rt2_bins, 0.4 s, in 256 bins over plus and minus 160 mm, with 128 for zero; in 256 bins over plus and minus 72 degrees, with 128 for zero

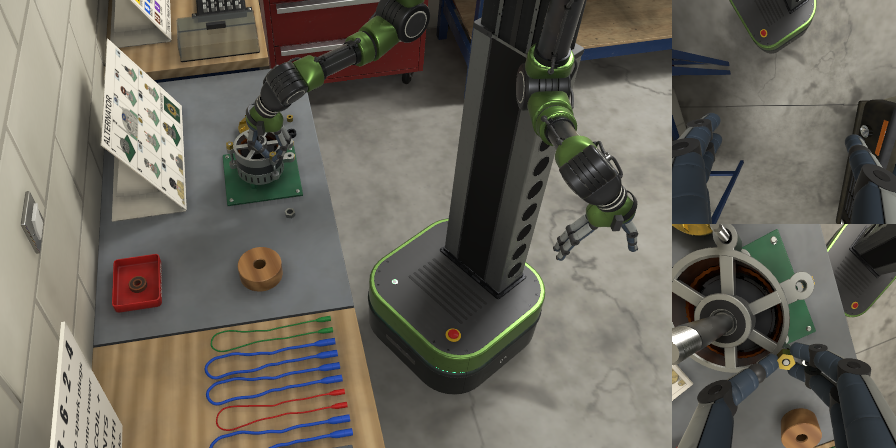R 468 -278 136, -4 5 -100, -65 75 6, 9, tips 0 -14 145, 12 15 146, -12 10 147. L 199 481 256, 0 0 -100, -81 59 0, 126, tips 0 75 145, 12 -74 147, -12 -74 147. Base. Camera 1175 893 1439, -40 -52 -76, -77 63 -3

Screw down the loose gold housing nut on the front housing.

0 126 128 128 128 128 43 255 128 132 126 128 125 127 128 126 127 128 128 128 128 128 128 0 128 128 128 128 128 128 128 128 128 128 128 128
